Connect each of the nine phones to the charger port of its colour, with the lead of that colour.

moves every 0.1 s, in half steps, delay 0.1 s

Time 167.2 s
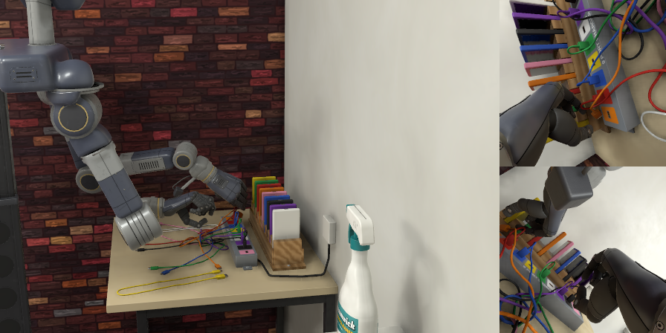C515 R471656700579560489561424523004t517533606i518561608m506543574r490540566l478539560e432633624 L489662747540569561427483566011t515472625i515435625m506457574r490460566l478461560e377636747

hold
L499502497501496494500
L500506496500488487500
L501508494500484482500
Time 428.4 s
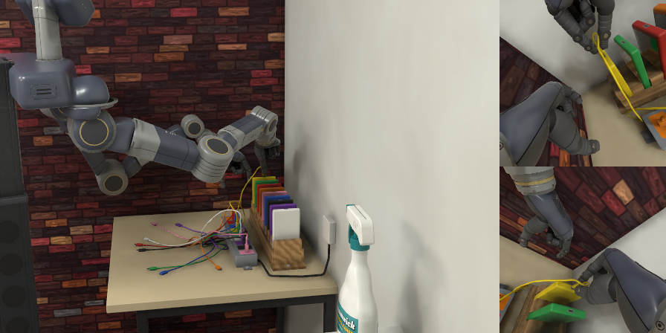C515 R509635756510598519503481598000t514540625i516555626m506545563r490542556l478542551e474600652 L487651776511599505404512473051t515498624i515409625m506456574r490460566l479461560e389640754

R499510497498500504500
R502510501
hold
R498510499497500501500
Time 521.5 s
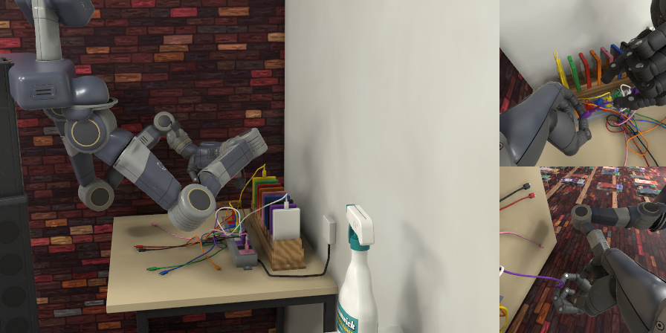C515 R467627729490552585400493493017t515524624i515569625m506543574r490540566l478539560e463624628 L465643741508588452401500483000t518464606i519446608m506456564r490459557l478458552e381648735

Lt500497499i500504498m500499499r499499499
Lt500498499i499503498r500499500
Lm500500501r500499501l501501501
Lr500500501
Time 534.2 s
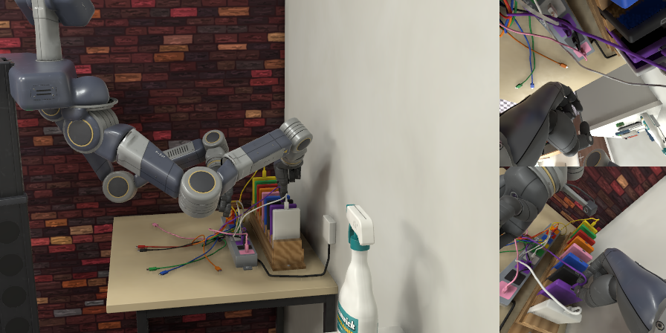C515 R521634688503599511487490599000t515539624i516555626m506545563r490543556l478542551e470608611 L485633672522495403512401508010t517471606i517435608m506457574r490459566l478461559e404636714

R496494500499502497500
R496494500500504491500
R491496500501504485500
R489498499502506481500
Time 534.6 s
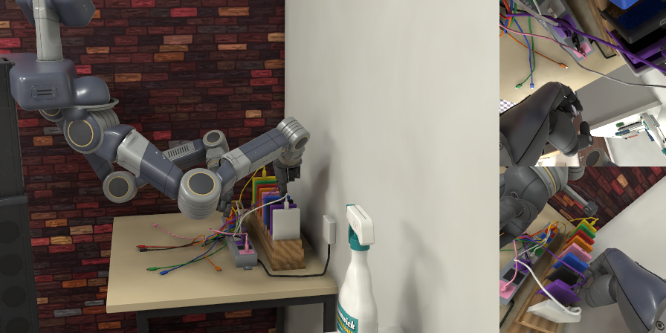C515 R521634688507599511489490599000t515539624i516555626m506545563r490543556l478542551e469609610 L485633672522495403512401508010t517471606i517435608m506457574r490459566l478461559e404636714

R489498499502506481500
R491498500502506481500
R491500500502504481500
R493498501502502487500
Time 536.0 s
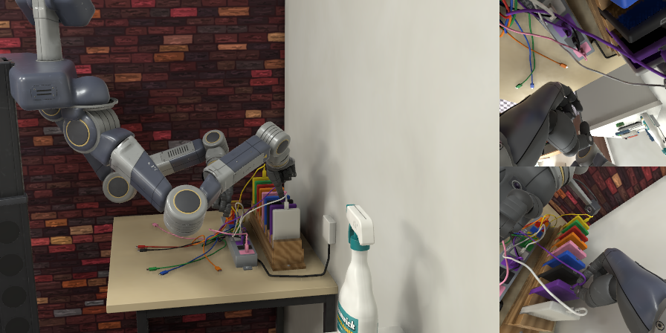C515 R520634688523596516496485599000t515539624i516555626m506545563r490543556l478542551e462617605 L485633672522495403512401508010t517471606i517435608m506457574r490459566l478461559e404636714

R499500502498500508500
R502500501498500513500
R504500500500500513500
R502500501500500509500
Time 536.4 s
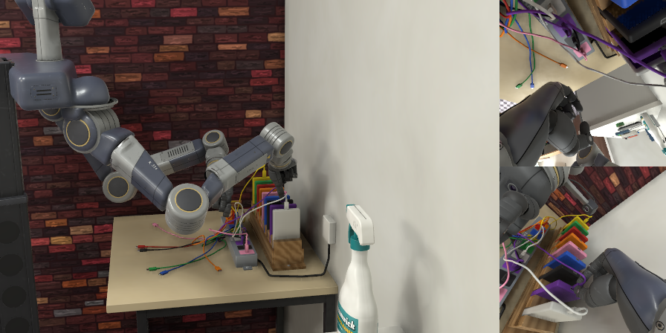C515 R520634688517597516497484599000t515539624i516555626m506545563r490543556l478542551e463616606 L485633672522495403512401508010t517471606i517435608m506457574r490459566l478461559e404636714

hold
hold
hold
R497500501501502503500
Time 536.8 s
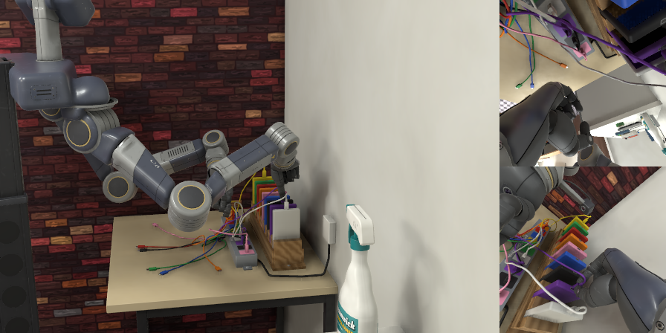C515 R521634688513598516498484599000t515539624i516555626m506545563r490543556l478542551e464615607 L485633672522495403512401508010t517471606i517435608m506457574r490459566l478461559e404636714

R497502501501502507500
R500502500501500512500e511486505
R504502502501500516500
R505502503500500518500
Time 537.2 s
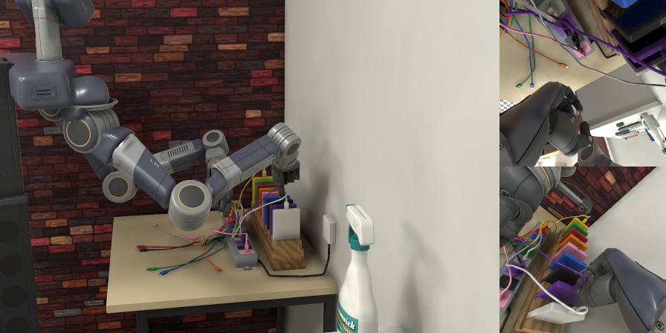C515 R521634688508598517500483599000t515539624i516555626m506545563r490543556l478542551e465614607 L485633672522495403512401508010t517471606i517435608m506457574r490459566l478461559e404635714

R506502501498498519500
R504502500499496517500
R499504502499496506500
R496504500500496496500
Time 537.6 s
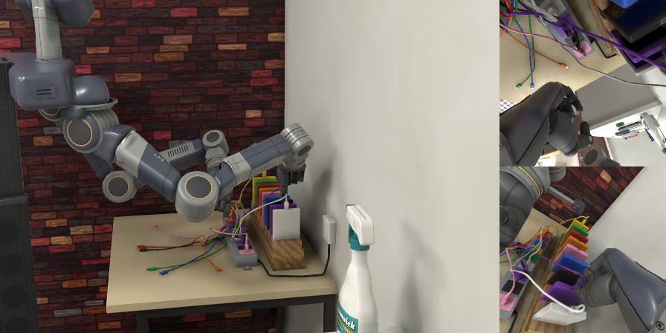C515 R522634688494598517501483599000t515539624i516555626m506545563r490543556l478542551e468610610 L485633672522495403512401508010t517471606i517435608m506457574r490459566l478461559e404635714

R496506500499496497500
R499506502498498504500
hold
R499506502499498502500
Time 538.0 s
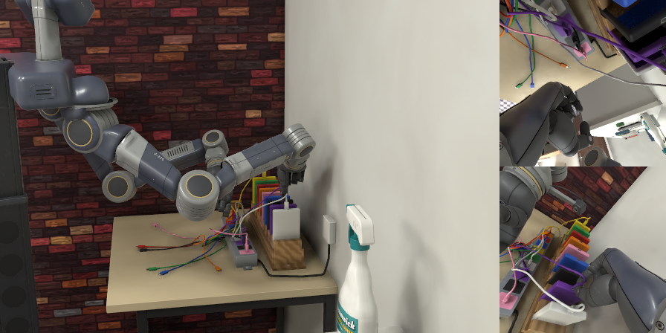C515 R522635688494598516498484599000t515539624i516555626m506545563r490543556l478542551e469610611 L485633672522495403512401508010t517471606i517435608m506457574r490459566l478461559e404635714

hold
hold
R494502499499504493500
R490498502499508484500
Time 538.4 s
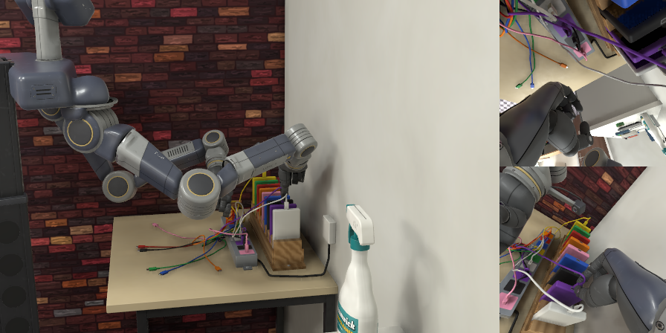C515 R522635688493598516498484599000t515539624i516555626m506545563r490543556l478542551e469610611 L485633672522495403512401508010t517471606i517435608m506457574r490459566l478461559e404635714

R487500500500508476500
R485500499502502472500
R487500500502500481500
R490502502
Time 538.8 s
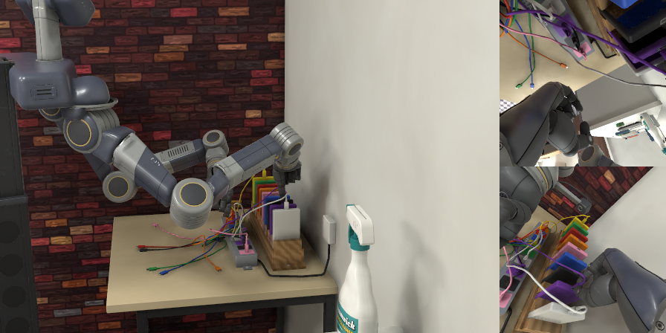C515 R521634688509598517499483599000t515539624i516555626m506545563r490543556l478542551e464614607 L485633672522495403512401508010t517471606i517435608m506457574r490459566l478461559e404635714

R496500500500500504500
R500500500500500509500
R502502501500500513500
R502502501500500513500
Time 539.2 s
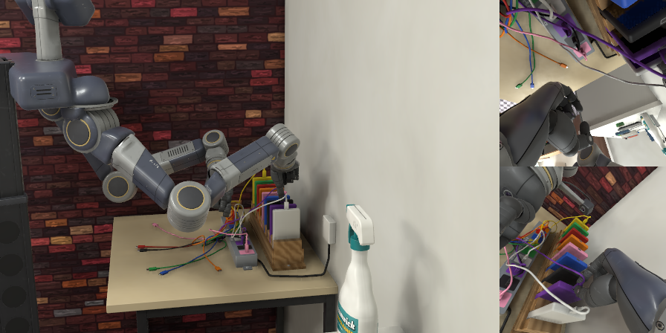C515 R520635688509598517499483598000t515539624i516555626m506545563r490543556l478542551e464615607 L485633672522495403512401508010t517471606i517435608m506457574r490459566l478461559e404635714

R501502503500500509500
hold
hold
hold
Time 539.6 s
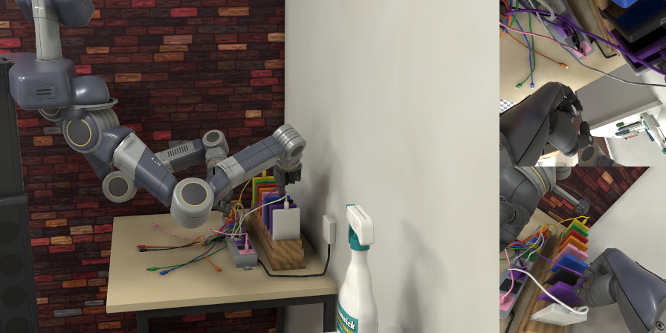C515 R520635688503598518501482598000t515539624i516555626m506545563r490543556l478542551e465614608 L485633672522495403512401508010t517471606i517435608m506457574r490459566l478461559e404635714

R498502499498496499500
R500504500496492498500
R501504503497492496500
R501504503497492496500
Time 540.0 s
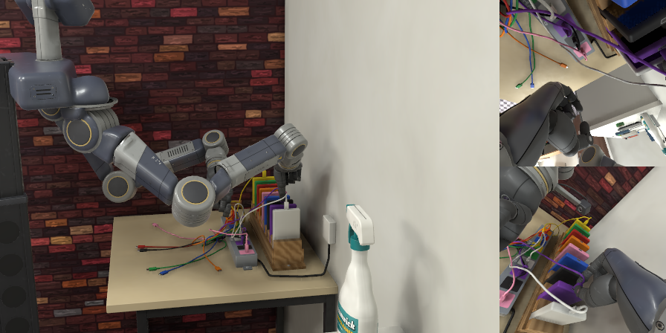C515 R521635688503599516497484599000t515539624i516555626m506545563r490543556l478542551e466613609 L485633672522495403512401508010t517471606i517435608m506457574r490459566l478461559e404635714

R502504501499492497500
R502504501499492497500
R502506501497492496500
R500506500497492496500
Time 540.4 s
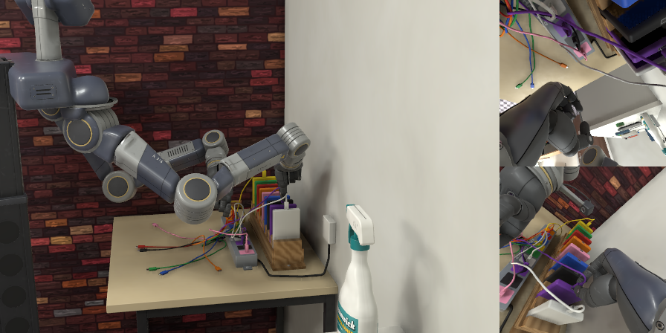C515 R521635688504599516491484598000t515539624i516555626m506545563r490543556l478542551e467612610 L485633672522495403512401508010t517471606i517435608m506457574r490459566l478461559e404635714

hold
R497506501e504494497
Re502496496
hold
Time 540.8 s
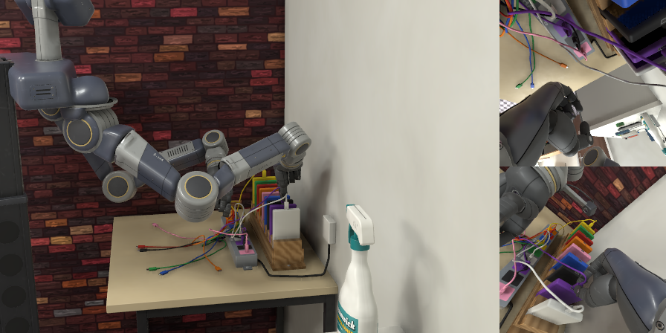C515 R521635688505599515488485598000t515539624i516555626m506545563r490543556l478542551e468611610 L485633672522495403512401508010t517471606i517435608m506457574r490459566l478461559e404635714

hold
R502506501497504505500t502515495i503483494
R504506500496508509500t502516494i503482493
R504508500496510509500
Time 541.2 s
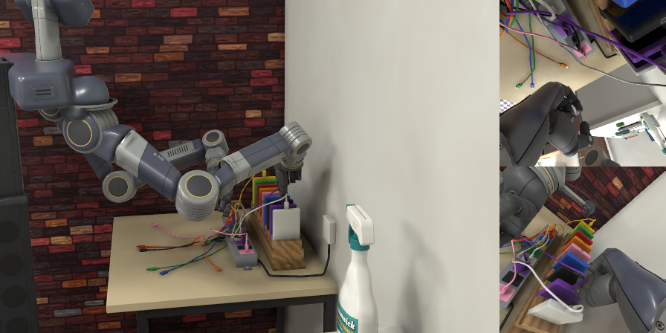C515 R522635688502599515490486598000t516540624i517556626m506545563r490543556l478542551e468610610 L485633672522495403512401508010t517471606i517435608m506457574r490459566l478461559e404635714

R502508501498510508500t501515494i502480492
R501508498503502504500
R499508497507492499500
R497506501498496495500
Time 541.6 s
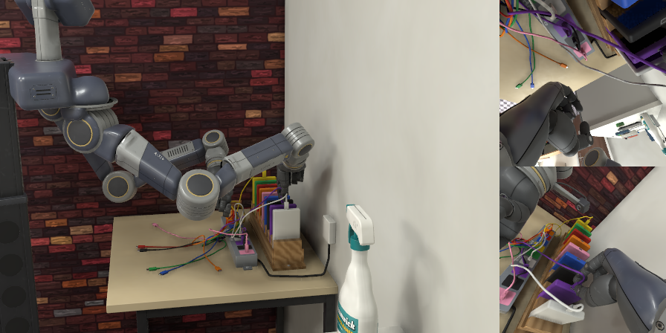C515 R522635688499599516494484599000t516541623i526554626m506545563r490543556l478542551e469610611 L485633672522495403512401508010t517471606i517435608m506457574r490459566l478461559e404635714

R494504504491502491500i493483493
R493504501494498490500
R495506497502490492500
Rt503514495i497481491
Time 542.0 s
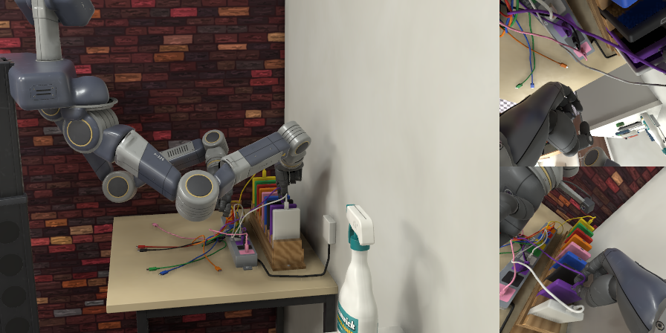C515 R522635688503599513492487599000t514541623i522555627m506545563r490543556l478542551e468610610 L485633672522495403512401508010t517471606i517435608m506457574r490459566l478461559e404635714

R500506500501496498500
R500504500
hold
R498504499500500500500i497482492
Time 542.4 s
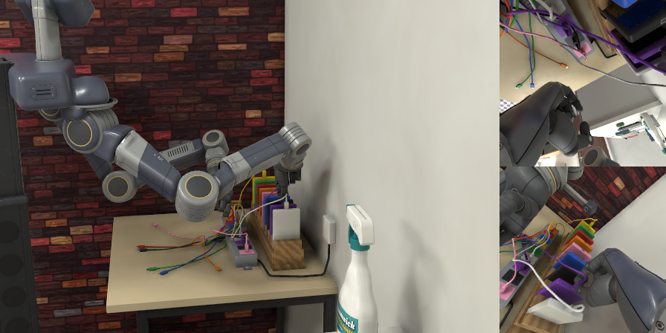C515 R521635688504599515488486598000t513541623i523554626m506545563r490543556l478542551e468611610 L485633672522495403512401508010t517471606i517435608m506457574r490459566l478461559e404635714

R498504499500504500500t503512496i497483493
R498502499500508500500i496484493
R498500499500510500500t503511497i497485494
R500500500499510497500t504510497
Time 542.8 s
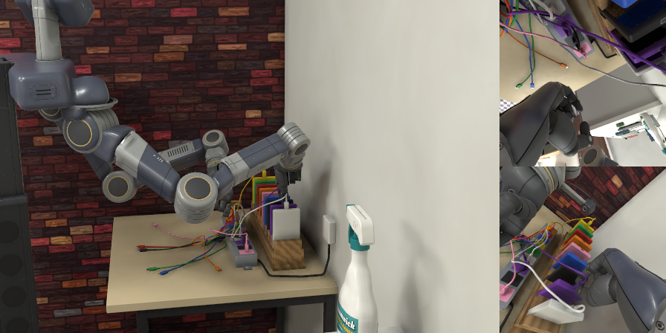C515 R521635688505599515492485599000t511541623i517555626m506545563r490543556l478542551e468611609 L485633672522495403512401508010t517471606i517435608m506457574r490459566l478461559e404635714

R500502500499508497500i503485495
hold
R499502502500500500500i500486495
hold
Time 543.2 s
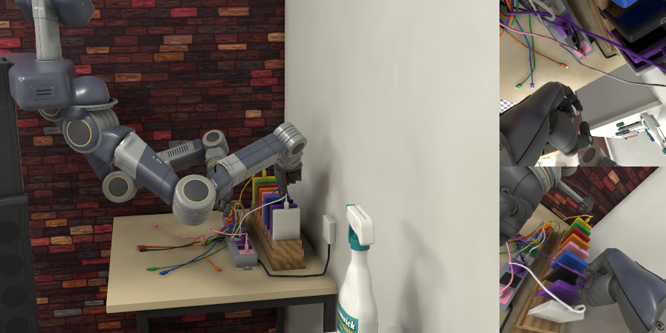C515 R521635688506599515496486599000t511540624i518554626m506545563r490543556l478542551e467612608 L485633672522495403512401508010t517471606i517435608m506457574r490459566l478461559e404635714

R500502500
Rt505510497i502487495
Rt505509498i502489496
Rt505507499i502491497
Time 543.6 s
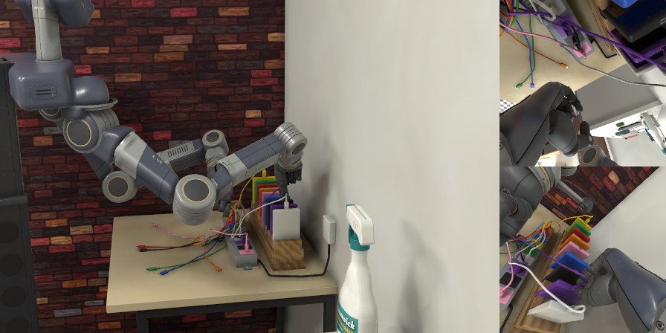C515 R521635688506599515496486599000t511539624i516554626m506545563r490543556l478542551e467612609 L485633672522495403512401508010t517471606i517435608m506457574r490459566l478461559e404635714

Rt505507498m500499501r500500501l501499501
Rt505506498i501493497m500499502r500499502l501499502
Ri500493498m500499503
Rt504506499i500494498r500499502l500499502
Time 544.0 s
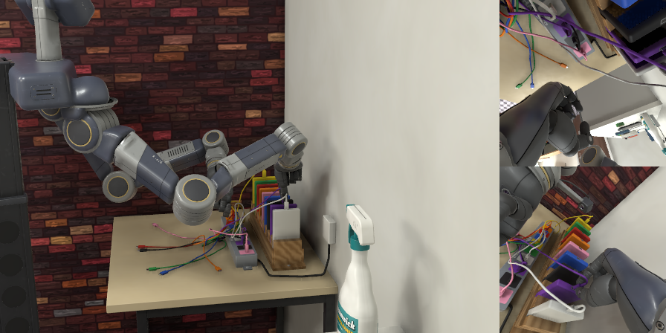C515 R522635688506599515496486599000t512538624i517554626m506544564r490542557l479541552e467612609 L485633672522495403512401508010t517471606i517435608m506457574r490459566l478461559e404635714

Rt503505499m500500502r500499502
Rt503505499m500500502l500499502
Rt503507498i501492497m500500502r500500502
R497500501498494499500t503510497i502489496m500500501r500501500l501500500
R496500503499486497500m500500498r500501498l500501498
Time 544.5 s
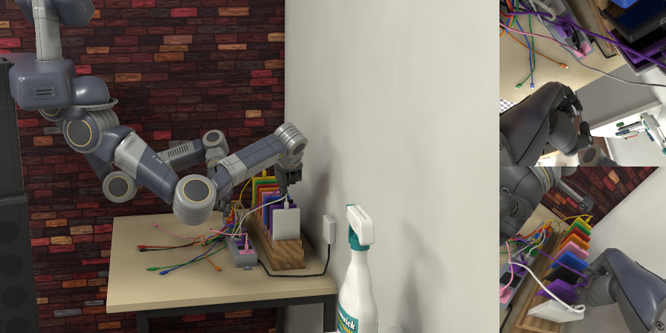C515 R522635688506599515496486599000t513538624i516555626m506544567r490541560l478540554e467612609 L485633672522495403512401508010t517471606i517435608m506457574r490459566l478461559e404635714

R496500503499482497500m500500497
R496502500499480497500r500501497l500501498
R496502500497480496500m500501498
R497502501497480496500
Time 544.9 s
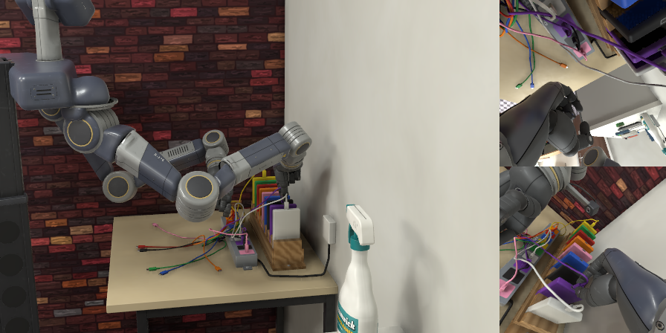C515 R521635688505599515484487598000t513538624i517554626m506544565r490542558l478541552e469610611 L485633672522495403512401508010t517471606i517435608m506457574r490459566l478461559e404635714

R497502501
R497502501500496500500
hold
hold
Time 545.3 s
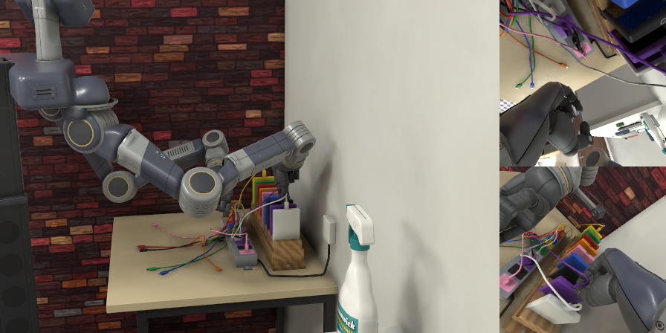C515 R521635688506599514475488596000t513538624i517554626m506545564r490543557l478541552e470609612 L485633672522495403512401508010t517471606i517435608m506457574r490459566l478461559e404635714

hold
R497502501498514499500t504511497i502487496m500500499r499500499l500500499e494502488
R496502503498528499500t504512496i502486495
R496502500500534500500
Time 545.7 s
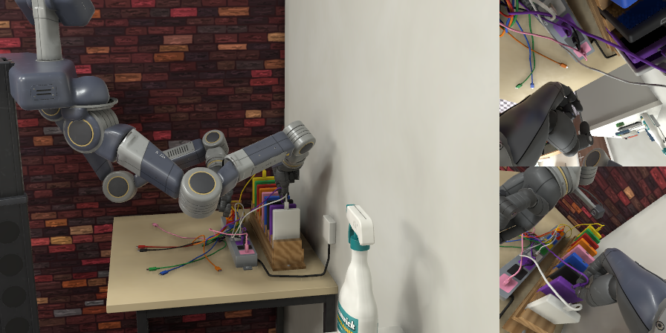C515 R521635688506599514478488597000t513539624i517554626m506545564r490543557l478541552e469609611 L485633672522495403512401508010t517471606i517435608m506457574r490459566l478461559e404635714

R497502501500534500500
R498502504496530498500t504513496
R496504505496522498500
R496504500504510497500
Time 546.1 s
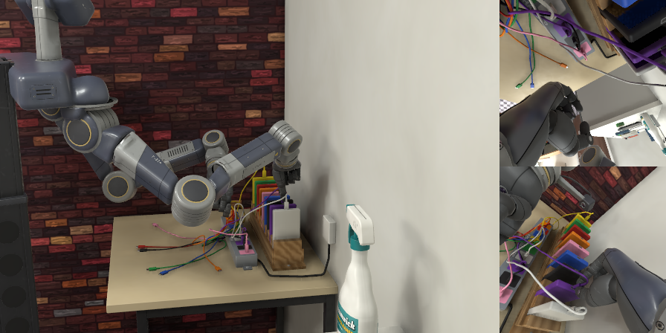C515 R521635688509599511501489599000t512538624i516554626m507545563r490543556l478541551e466612608 L485633672522495403512401508010t517471606i517435608m506457574r490459566l478461559e404635714

R497504496509500495500
R498506499503500499500
R499506502494506504500
R499506502494502504500
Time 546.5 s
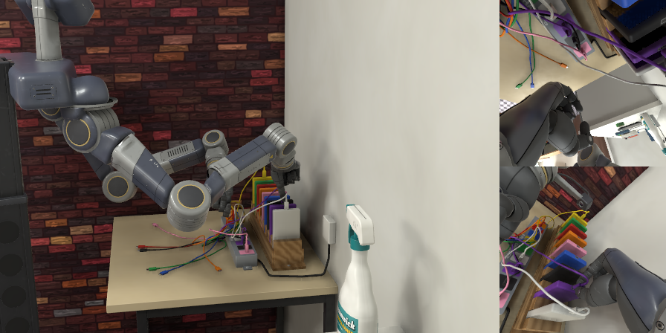C515 R521635688512598513505486599000t512538624i516554626m507545563r490543556l478541551e464615606 L485633672522495403512401508010t517471606i517435608m506457574r490459566l478461559e404635714

R500506500499494502500
R498506499502494501500
hold
hold
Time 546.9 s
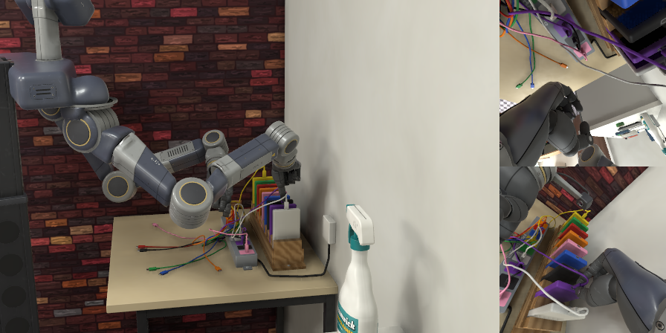C515 R521635688510599512504488599000t512538624i516554626m507545563r490543556l478541551e465614607 L485633672522495403512401508010t517471606i517435608m506457574r490459566l478461559e404635714

hold
R497506501499488502500t505515495i503484494e507490503
R498508499499478502500t506520492i504479491
R500508500498474499500t506521492
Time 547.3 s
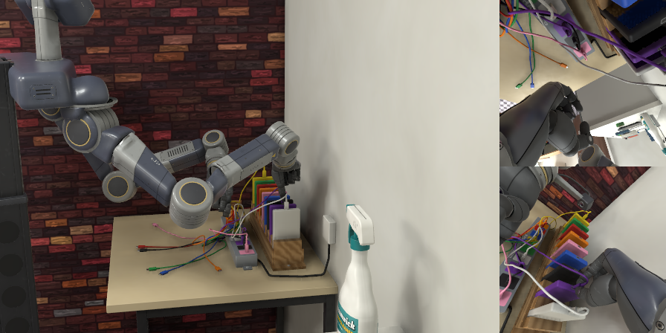C515 R521635688509599513501487599000t512538624i517554626m507545563r490543556l478541551e466613607 L485633672522495403512401508010t517471606i517435608m506457574r490459566l478461559e404635714

R500510500498474499500i503478490
R498510499500478500500
R498510499500482500500
R498510499499488502500t504520492
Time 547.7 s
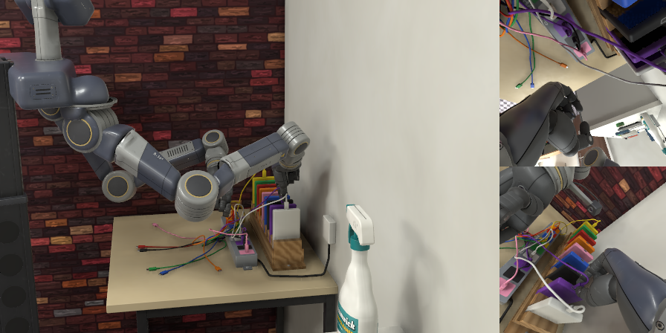C515 R521636688507599514483487598000t513539624i517554626m507545563r490543556l478541551e468610610 L485633672522495403512401508010t517471606i517435608m506457574r490459566l478461559e404635714

R498510499497494501500
hold
hold
R498510499500496500500t505526489i504472486
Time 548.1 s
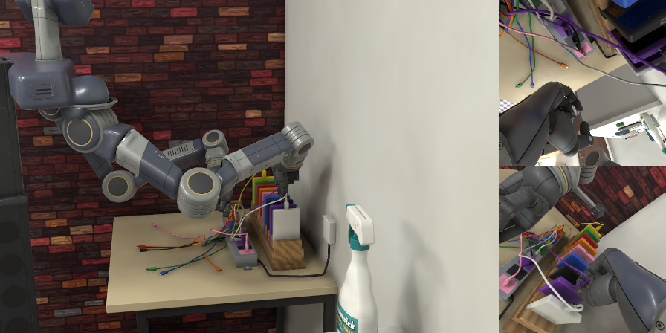C515 R521636688506599514477488597000t513540624i517554626m507545563r490543556l478541551e469609611 L485633672522495403512401508010t517471606i517435608m506457574r490459566l478461559e404635714

R500510500500492500500t506527488i505470485
R500510500497490501500
R500512500497490501500
R500512500498490499500
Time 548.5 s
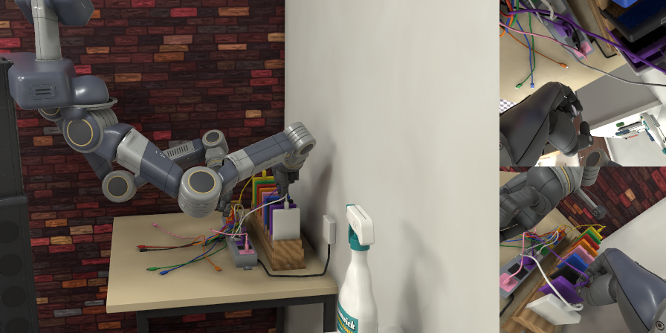C515 R521636688506599515473487595000t513540624i516554626m507545563r490543556l478541551e470608612 L485633672522495403512401508010t517471606i517435608m506457574r490459566l478461559e404635714

R501514498
R501516498499496502500
hold
hold
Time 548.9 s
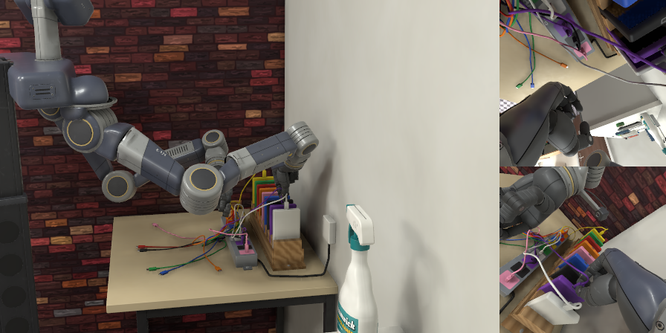C515 R521636688505599515468487594000t513540624i516555626m507545563r490543556l478541551e471607614 L485633672522495403512401508010t517471606i517435608m506457574r490459566l478461559e404635714

R500512500t505525489i506471486
R498508499t505523490i505473487
R500506500t505521491i505475488
R499504502t504520492i504476489
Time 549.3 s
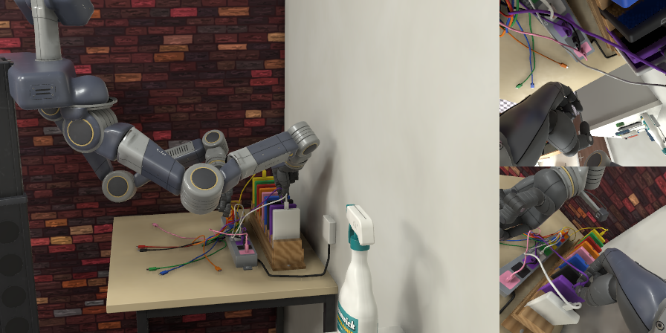C515 R521636688504599515468487594000t513540624i516555626m507545563r490543556l478541551e471607614 L485633672522495403512401508010t517471606i517435608m506457574r490459566l478461559e404635714

Rt504519492i504477490
Rt504519493i504478491
R498504499t504518493
Ri504479491
